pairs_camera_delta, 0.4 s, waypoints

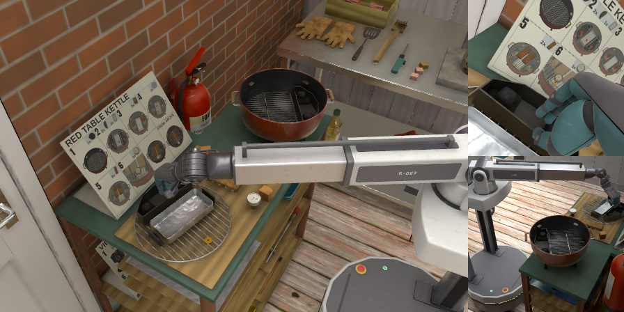R -206 111 1308, -6 66 74, -75 -52 41, 13, tips 15 33 122, 24 62 123, 6 62 123, -9 32 78, -18 32 70. Base. Camera 1981, 1 -70 -71

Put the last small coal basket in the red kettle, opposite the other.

position x=-1 y=+26 z=+25 rotation rx=+0.1 ry=+0.4 rz=+0.4 grip=+1 thumb thumb_x=+0 thumb_y=+0 thumb_z=+0 index index_x=+0 index_y=+0 index_z=+0 ring ring_x=+0 ring_y=+0 ring_z=+0 little little_x=+1 little_y=+0 little_z=-1
